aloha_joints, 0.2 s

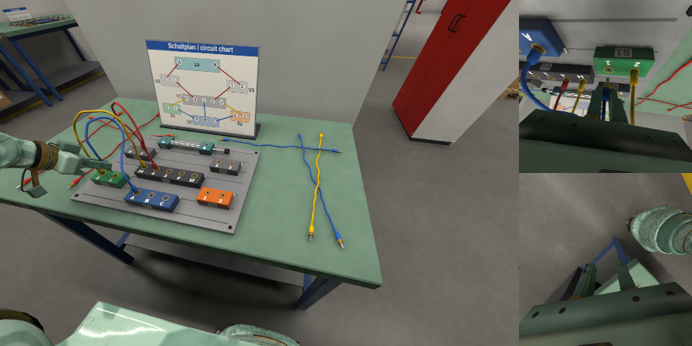R joints 117 90 -101 127 137 -120 -159, 335 -402 177, 0 1 -100, -84 55 1, 34. L joints 118 103 -122 98 114 -49 -14, 438 563 98, 62 -16 -76, 26 97 1, 13. Torso joints 342. Base. Head 12 47. Camera 142 17 498, 66 14 -74, 21 -98 0
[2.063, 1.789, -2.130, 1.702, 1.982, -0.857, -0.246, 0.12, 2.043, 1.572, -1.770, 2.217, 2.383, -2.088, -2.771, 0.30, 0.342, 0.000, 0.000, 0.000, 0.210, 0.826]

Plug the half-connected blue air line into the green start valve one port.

[2.062, 1.786, -2.131, 1.701, 1.984, -0.857, -0.245, 0.00, 2.043, 1.573, -1.770, 2.217, 2.383, -2.088, -2.771, 0.30, 0.342, 0.000, 0.000, 0.000, 0.208, 0.826]
